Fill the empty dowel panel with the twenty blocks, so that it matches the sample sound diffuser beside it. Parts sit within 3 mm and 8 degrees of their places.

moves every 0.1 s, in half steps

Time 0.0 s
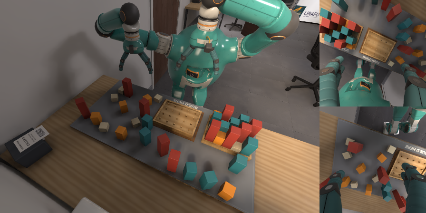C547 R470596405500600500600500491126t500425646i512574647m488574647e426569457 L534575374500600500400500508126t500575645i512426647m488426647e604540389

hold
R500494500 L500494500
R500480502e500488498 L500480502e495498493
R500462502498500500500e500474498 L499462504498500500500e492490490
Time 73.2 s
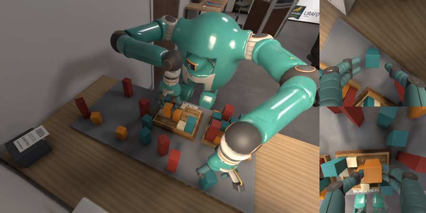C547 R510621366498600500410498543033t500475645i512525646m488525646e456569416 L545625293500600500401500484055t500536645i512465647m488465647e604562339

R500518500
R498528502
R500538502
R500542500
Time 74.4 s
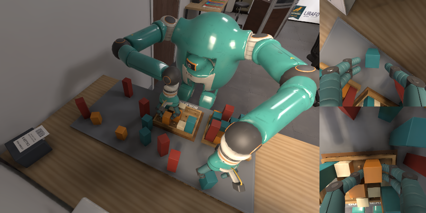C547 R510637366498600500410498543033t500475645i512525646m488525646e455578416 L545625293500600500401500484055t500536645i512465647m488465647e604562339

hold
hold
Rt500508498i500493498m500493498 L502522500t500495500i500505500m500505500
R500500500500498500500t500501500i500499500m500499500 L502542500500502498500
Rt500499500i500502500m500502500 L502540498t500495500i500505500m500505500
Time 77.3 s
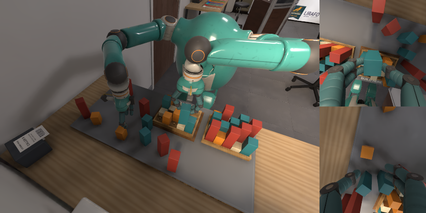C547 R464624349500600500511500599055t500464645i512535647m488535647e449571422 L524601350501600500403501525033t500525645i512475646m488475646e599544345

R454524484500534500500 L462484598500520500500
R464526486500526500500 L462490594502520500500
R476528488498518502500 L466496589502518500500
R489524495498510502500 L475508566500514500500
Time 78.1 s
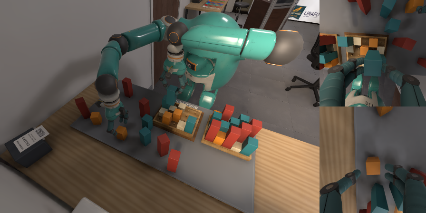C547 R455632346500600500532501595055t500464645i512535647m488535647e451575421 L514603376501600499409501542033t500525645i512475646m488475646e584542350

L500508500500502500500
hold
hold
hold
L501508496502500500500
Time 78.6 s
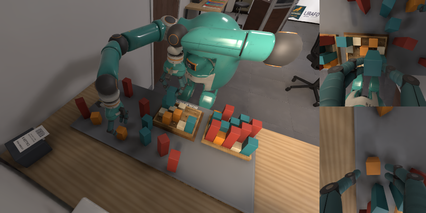C547 R455632346500600499532501595055t500464645i512535647m488535647e451575421 L514604376501600499410501543033t500525645i512475646m488475646e583543350

L503516495
L503518497
L500520500
L500532502
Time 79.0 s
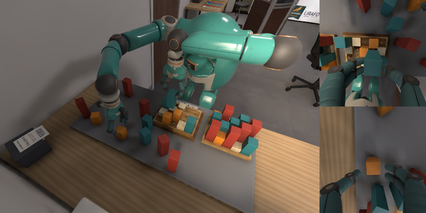C547 R455632345500600499532501595055t500464645i512535647m488535647e451575421 L514608376501600500410501543033t500525645i512475646m488475646e584545349

L500544500
L500552500
L502552500e495518497
L502552500
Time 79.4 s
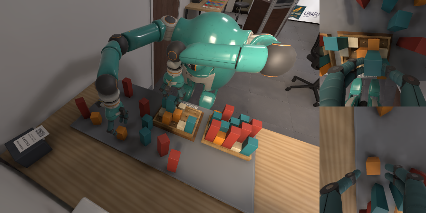C547 R455632345500600499532501595055t500464645i512535647m488535647e451575421 L514618376501600500410501543033t500525645i512475646m488475646e583550348

L500548500
L500538500
L500524500
R500500500 L500516500
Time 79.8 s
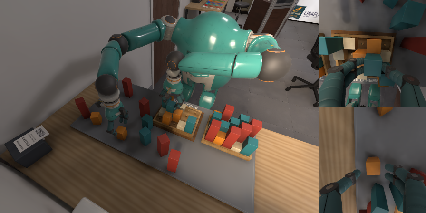C547 R455633345500600499532501595055t500464645i512535647m488535647e451575421 L514627376501600500410501543033t500525645i512475646m488475646e582554347

L500514500
L500514500
L500512500
hold
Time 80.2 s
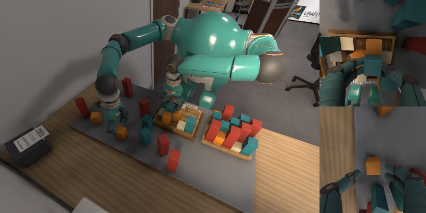C547 R455633345500600499532501595055t500464645i512535647m488535647e451575421 L514630376501600500410501543033t500525645i512476646m488476646e581556347

hold
R500520500500502500500t500504500i500496500m500496500 Lt500487496i500510498m500510498
R502540502t500505500i500495500m500495500 Lt500496499i500503499m500503499
R500540502502502498500i500495500m500495500 Lt500501500i500499500m500499500
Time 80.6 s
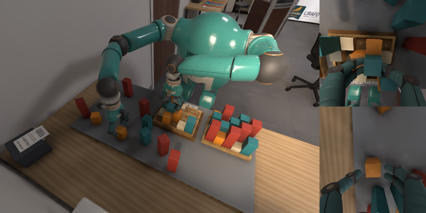C547 R456637346500600500533500594049t500466645i512532647m488533647e451577421 L514630376501600500410501543033t500526645i512475646m488475646e581556347

R500524500t500505500i500495500m500495500 L500498500t500502500i500498500m500498500
R500512500500500500500t500505500i500495500m500495500 L500484500t500503500i500497500m500497500
Rt500505500i500495500m500495500 L503468497t500504500i500496500m500496500
Rt500505500i500495500m500495500 L512458482500502500500t500508500i500492500m500492500
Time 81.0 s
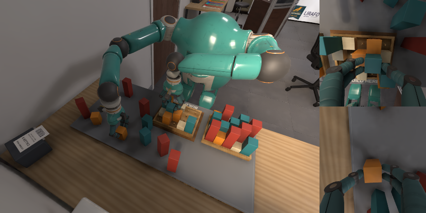C547 R455640346500600500533500594038t500472645i512527647m488527647e451579421 L514626376501600500410501543040t500529645i512472646m488472646e582554347

Rt500505500i500495500m500495500 L527458463i500493500
Rt500501500i500499500m500499500 L542462440500504500500m500495500
Rt500507498i500495498m500495498 L554468422500506500500
R500498500t500514496i500490497m500490497 L560478415500508500500t500501500
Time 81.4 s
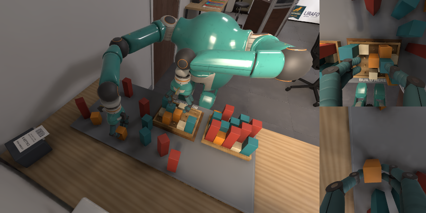C547 R455640346500600500533500594035t500473646i512525647m488525647e451579421 L523618363500600500411500546053t500536645i512465646m488465646e594551344

R500494500t500518494i500487496m500487496 L563484412500508500500e579496485
R500480500 L563490412500506500500e576500488
R502464500t500517494i500486496m500486496 L563496412500506500500e569502493
R508440502 L563504412500508500500
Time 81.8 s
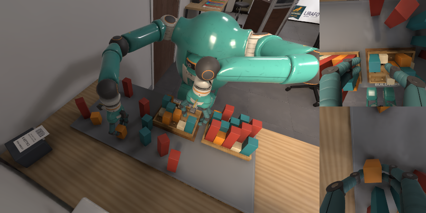C547 R455636346500600500533500594033t500475645i512525646m488525646e451577421 L536616344500600500414500551054t500536645i512465646m488465646e611551341

R516416504 L562508414500508500500
R534412512500502500500 L560522417500506500500
R555418521 L551532427500504500500
R572432526502502500500 L533536452498504500500
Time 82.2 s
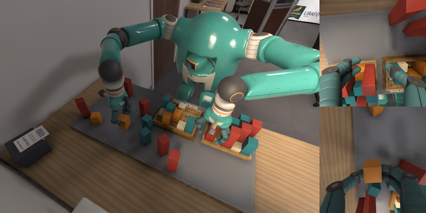C547 R463618348500600500534500594033t500475645i512524646m488525646e450568422 L549620326500600501416499555054t500536645i512465646m488465646e623555341

R579446530502504500500 L515532479498502500500
R589458532502504498500 L504520493
R591468533500504498500
R595476534
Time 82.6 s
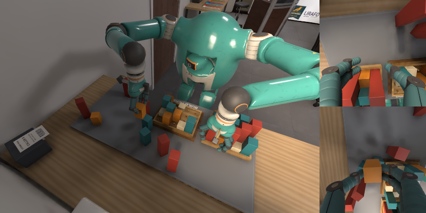C547 R481608355500600500536500593033t500475645i512524646m488525646e450563422 L551624323500600500417500556054t500536645i512465646m488465646e624557340

R596482536502504498500
R596488536502504498500e518484482
R597492534500504498500 Le502496500
R597498534500504498500
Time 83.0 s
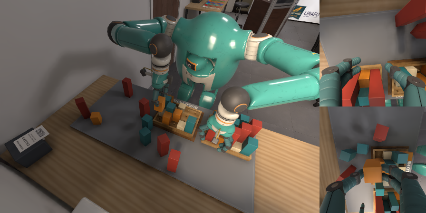C547 R503606363500600500539500592033t500475645i512524646m488525646e454561418 L551625323500600500417500555054t500536645i512465646m488465646e624557340

R596500536
R595510536502504498500
R595518534
R589526532
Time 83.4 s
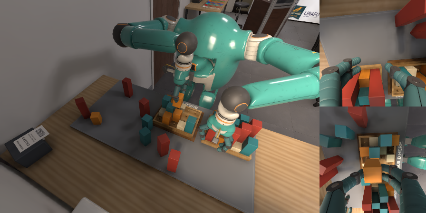C547 R524608370500600501541499591033t500475645i512524646m488524646e462561411 L551624323500600500417500555054t500536645i512465646m488465646e624557340

R577534530500502500500
R553538520500504500500
R529536509
R509530504 L500500500
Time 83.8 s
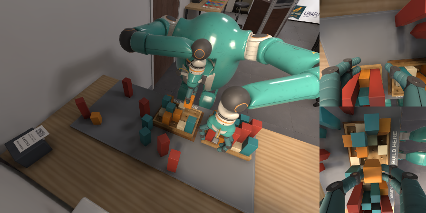C547 R536615375500600501543499590033t500475645i512524646m488524646e468564406 L551624323500600500417500555054t500536645i512465646m488465646e624557340

R502520500500500498500
R500512500
R500508500
hold
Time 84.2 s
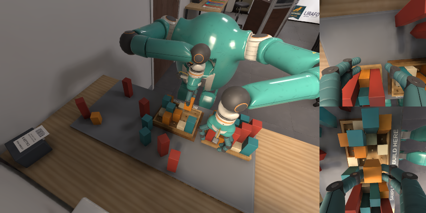C547 R536619375501600501543499590033t500475645i512524646m488524646e468566406 L551624323500600500417500555054t500536645i512465646m488465646e624557340

hold
hold
R500508502
R502516502498498502500
R502518502
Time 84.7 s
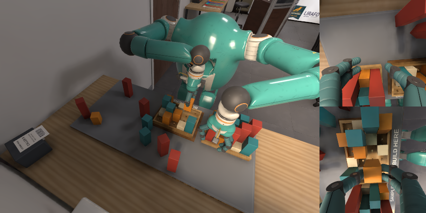C547 R536620375500600500543500590033t500475645i512524646m488524646e468567406 L551624323500600500417500555054t500536645i512465646m488465646e624557340

R502518500500500502500
R500528500
R500540500
R500544502
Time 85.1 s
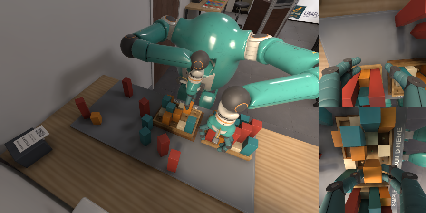C547 R536627375499600500543500590033t500475645i512524646m488524646e468570406 L551624323500600500417500555054t500536645i512465646m488465646e624557340

R500540502
R500532500
R500522500
R500518500
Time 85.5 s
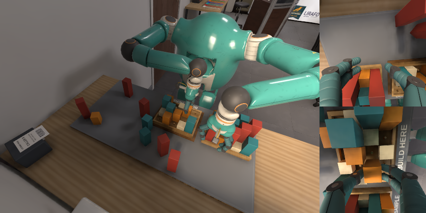C547 R536634376499600500543500590033t500475645i512524646m488524646e468574406 L551624323500600500417500555054t500536645i512465646m488465646e624557340

R500516500
R500514500
R500510500
hold
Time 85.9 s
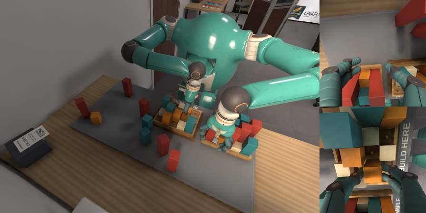C547 R536637375499600500543500590033t500475645i512525646m488525646e468576406 L551624323500600500417500555054t500536645i512465646m488465646e624557340

R500502500
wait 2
Rt500509497i500493498m500493498 L486498507
Rt500499500i500499500m500499500 L467496517
Rt500499500i500501500m500501500 L442494530
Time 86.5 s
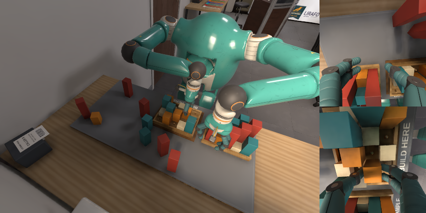C547 R536637376499600500543500590034t500474645i512525646m488525646e468576406 L548624325500600500417500556054t500536645i512465646m488465646e621557340

R500498500t500498500i500503500m500503500 L421492540
R500484500t500497500i500504500m500504500 L411490548
R498466502t500492500i500508500m500508500 L407490551e410492508
R486444507t500492500i500508500m500508500 L407492549
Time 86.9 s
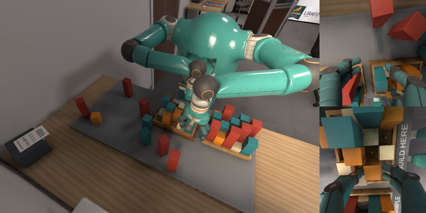C547 R536633376499600500543500590043t500469645i512530647m488530647e468574406 L529622335500600500417500556054t500536645i512465646m488465646e604556340

R470430514 L407492549
R447434527 L409496551
R428440537500502500500 L407494549
R419456543 L407494549
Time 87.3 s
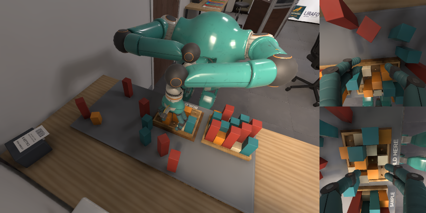C547 R526619381499600500543500590054t500464645i512535646m488535646e458566414 L509621346500600500417500555054t500536645i512465646m488465646e584557346

R414466546 L407496549
R411474548 L409502547
R409480547502502500500 L418506545
R409484547 L442512532
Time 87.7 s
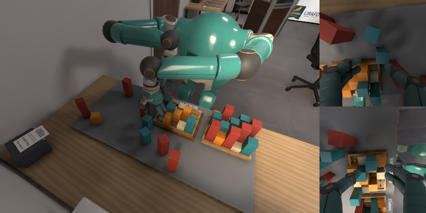C547 R506613391500600500544500590054t500464645i512535646m488535646e444563431 L490621356500600500417500555054t500536645i512465646m488465646e565559356

R409486547500502500500e448482603 L463516518
R409492547 L484518509e483506513
R409494547 L495516503
R409496549500502500500 L498510500
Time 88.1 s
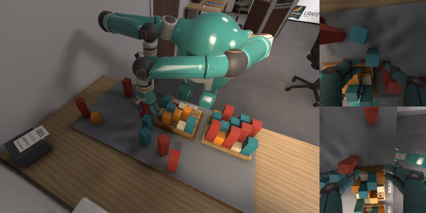C547 R486610402500600500545500589054t500464645i512535646m488535646e434560455 L485624359500600500417500555054t500536645i512465646m488465646e560561360

R409500549 L500512500
R407502549
R409504547
R412508544502502500500
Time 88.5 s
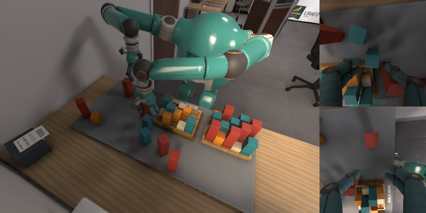C547 R466611413500600500546500589054t500464645i512535646m488535646e432557479 L485626359500600500417500555054t500536645i512465646m488465646e560562360

R421514540
R442518530
R463520518500500502500
R484518509
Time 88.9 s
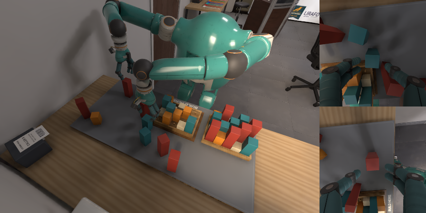C547 R453615419500600500546500589054t500464645i512535646m488535646e434554492 L485626359500600500417500555054t500536645i512465646m488465646e560562360

R495518503
R500514500
R500508500
hold
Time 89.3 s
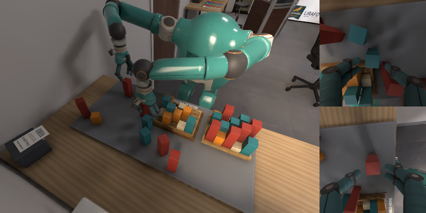C547 R452617420500600500546500589054t500464645i512535646m488535646e434555492 L485626359500600500417500555054t500536645i512465646m488465646e560562360

hold
L500520498t500496500i500504500m500504500
L501540496i500505500m500505500
R500502498 L500540498t500495500i500505500
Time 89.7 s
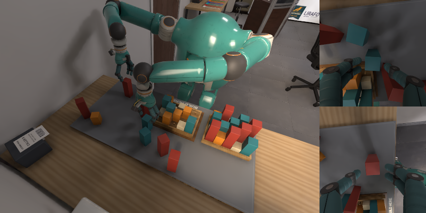C547 R452617420500600500546500589054t500464645i512535646m488535646e434555492 L485630358500600500417500555049t500533645i512468646m488468646e560564360

L500524500t500496500i500505500m500505500
Lt500496500i500505500m500505500
Lt500496500i500505500m500505500
Lt500496500i500505500m500505500
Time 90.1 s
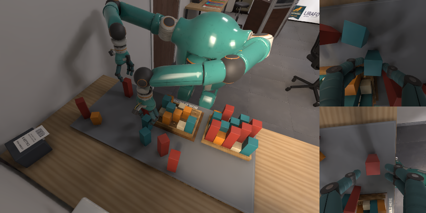C547 R452618420500600500546500589054t500464645i512535646m488535646e434555492 L485633359500600500417500555038t500529645i512473646m488473646e560566359

Lt500496500i500505500m500504500
Lt500501500i500500501m500501500
Lt500494499i500504499m500504499
Lt500487496i500509497m500509497
L500494500t500482494i500513495m500513496
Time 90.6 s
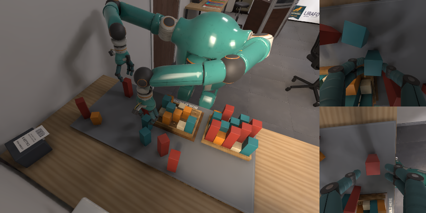C547 R452618420500600500546500589054t500464645i512535646m488535646e434555492 L485633358500600500417500555033t500526645i512476646m488476646e560566359

L500480500i500513496
L502462500t500483494i500514496m500513496
L511434507
L522410513t500483495
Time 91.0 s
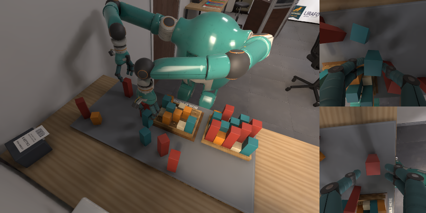C547 R452618420500600500546500589054t500464645i512535646m488535646e434555492 L486622359500600500417500555033t500526645i512476646m488476646e561561359

L541406519500496500500
L555414529500494500500
L570428536500494498500
L579440542500492498500
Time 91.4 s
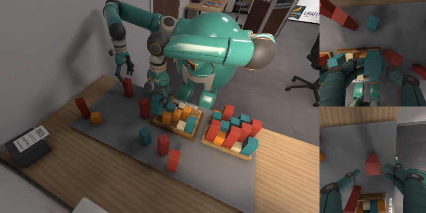C547 R452618420500600500546500589054t500464645i512535646m488535646e434555492 L499604366500600500415500552033t500526645i512476646m488476646e572549354

L586456544500492498500
L592468547500492498500e570462481
L594482548500490498500e567468484
L588496546500492498500e561482485
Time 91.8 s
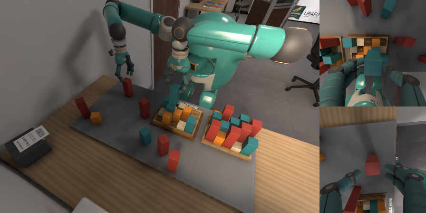C547 R452618420500600500546500589054t500464645i512535646m488535646e434555492 L519598376500600499411501546033t500526645i512476646m488476646e587540349

L566510535502494498500e543492489
L544520522502496498500
R500500500 L520522511
L505520503
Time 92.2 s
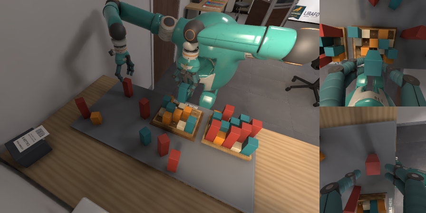C547 R452618420500600500546500589054t500464645i512535646m488535646e434555492 L527602380501600500410501544033t500526645i512476646m488476646e595540347

L500514502
L500510500
L500506500
hold
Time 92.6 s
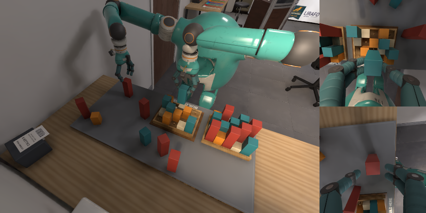C547 R452618420500600500546500589054t500464645i512535646m488535646e434555492 L527604380501600500410501544033t500526645i512476646m488476646e594541347

hold
L498506500502498500500
L498512500502496500500
L500516498
L500518500
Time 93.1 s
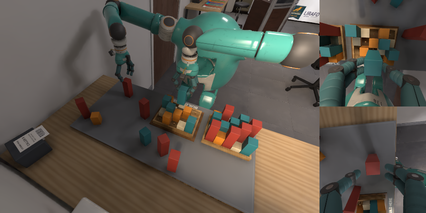C547 R452618420500600500546500589054t500464645i512535646m488535646e434555492 L527606380501600501410500543033t500526645i512476646m488476646e594542346

L500530500
L500544500
L500552500
L500552500
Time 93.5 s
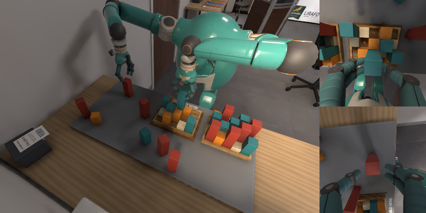C547 R452618420500600500546500589054t500464645i512535646m488535646e434555492 L527615380501600501409500543033t500526645i512476646m488476646e593547345

L500552500
L500550500
L500536500
L500522500e496508499
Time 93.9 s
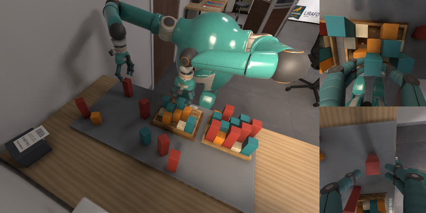C547 R452618420500600500546500589054t500464645i512535646m488535646e434555492 L527625380501600501410500543033t500526645i512476646m488476646e591553344

L500516500e498504500
L500516500e500504498
L500514500
L500510500
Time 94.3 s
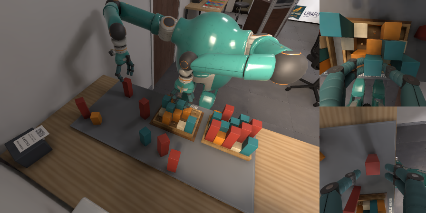C547 R452618420500600500546500589054t500464645i512535646m488535646e434555492 L527629380501600501410500543033t500526645i512476646m488476646e591554344

L500504500
hold
hold
R500520500t500505500i500495500m500495500 Lt500491498i500507499m500507499
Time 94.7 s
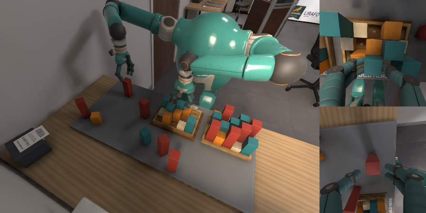C547 R452618420500600500546500589054t500464645i512535646m488535646e434555492 L527629380501600501410500543033t500526645i512476646m488476646e591554344

R500538500500498500500 L500502500500498500500t500501500i500501500m500501500
R500536500t500505500i500495500m500495500 L500500500t500501500i500499500m500499500
R500524500t500505500i500495500m500495500 L500498500500500500500t500502500i500497500m500497500
R500512500t500505500i500495500m500495500 L500486500t500503500i500496500m500496500
